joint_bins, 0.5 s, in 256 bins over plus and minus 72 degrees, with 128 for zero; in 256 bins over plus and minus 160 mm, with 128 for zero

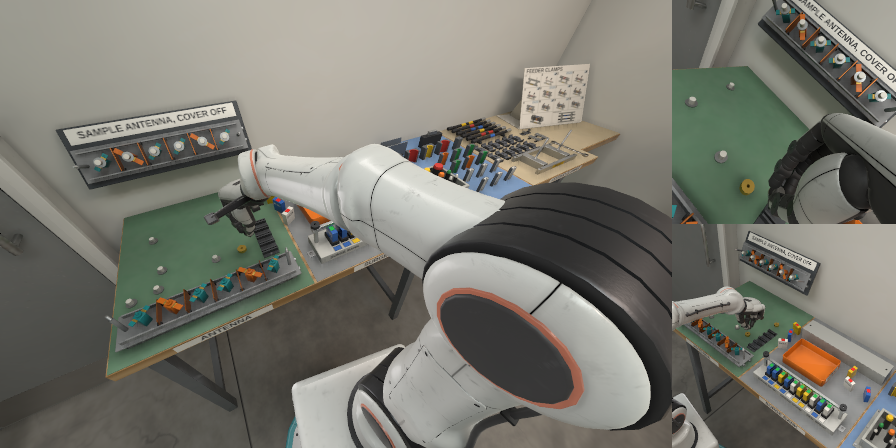R joints -20 -8 121 0 30 -19, 549 213 112, 7 2 -100, 90 43 8, 3, tips 22 55 176, 33 79 177, 9 80 177, -14 61 80, -31 59 72. Torso joints 394. Base. Camera 18 131 611, 67 -23 -71, -32 -95 0

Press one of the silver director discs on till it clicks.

146 108 147 167 153 44 0 128 128 128 128 128 128 128 128 128 128 128 128 128 128 128 128 128 128 128
